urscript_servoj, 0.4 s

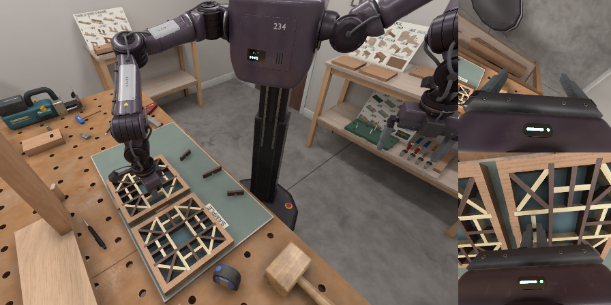R joints 83 37 -107 73 -67 0 -24, 548 -250 46, 0 0 -100, -49 -87 0, 7. L joints 14 129 -19 125 -65 30 120, 329 433 290, 0 0 -100, 0 100 0, 110. Torso joints 876. Base. Camera 906 192 702, -67 -29 -68, -38 92 -2
servoj([1.4452, 0.6454, -1.8725, 1.2695, -1.1777, 0.0063, -0.4158]) # right
rq_move(238) # right
servoj([0.2421, 2.2556, -0.3371, 2.1742, -1.1338, 0.5161, 2.0877]) # left
rq_move(0) # left
set_torso([0.876])
set_base([0.000, 0.000, 0.0000])

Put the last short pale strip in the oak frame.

servoj([1.4248, 0.6355, -1.8766, 1.2513, -1.1582, 0.0006, -0.4213]) # right
rq_move(255) # right
set_base([0.000, 0.000, -0.0002])
